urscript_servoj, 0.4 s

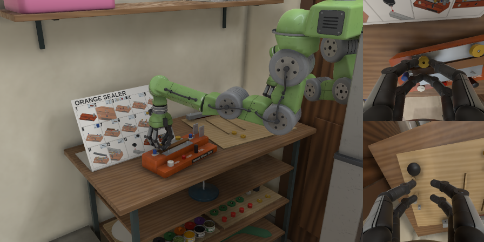R joints 25 -29 92 52 113 156 23, 422 -359 135, 0 0 -100, 43 90 0, 28, tips 18 -22 146, 18 22 146, -18 22 147, -18 -22 147. L joints 12 4 78 16 138 122 -159, 564 300 83, 0 0 -100, -26 -97 0, 18, tips 19 17 146, 18 -17 147, -18 -6 145, -18 6 145. Torso joints 693. Base. Camera -375 1157 716, 64 -67 -38, -72 -69 -1
servoj([0.4446, -0.5047, 1.6092, 0.9129, 1.9807, 2.7154, 0.4056]) # right
rq_move(198) # right
set_thumb([0.018, -0.022, 0.146]) # right
set_index([0.018, 0.022, 0.146]) # right
set_middle([-0.018, 0.022, 0.147]) # right
set_ring([-0.018, -0.022, 0.147]) # right
servoj([0.2103, 0.0773, 1.3667, 0.2804, 2.4075, 2.1323, -2.7784]) # left
rq_move(218) # left
set_thumb([0.019, 0.017, 0.146]) # left
set_index([0.018, -0.017, 0.147]) # left
set_middle([-0.018, -0.006, 0.145]) # left
set_ring([-0.018, 0.006, 0.145]) # left
set_torso([0.693])
set_base([0.000, 0.000, 0.0000])

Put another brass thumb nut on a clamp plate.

servoj([0.4453, -0.5069, 1.6100, 0.9147, 1.9811, 2.7152, 0.4051]) # right
set_middle([-0.018, 0.023, 0.147]) # right
servoj([0.2095, 0.0809, 1.3677, 0.2784, 2.3979, 2.1454, -2.7593]) # left
rq_move(248) # left
set_thumb([0.019, 0.012, 0.144]) # left
set_index([0.019, -0.011, 0.144]) # left
set_middle([-0.018, 0.000, 0.143]) # left
set_ring([-0.018, 0.000, 0.143]) # left
set_base([0.000, 0.000, 0.0001])
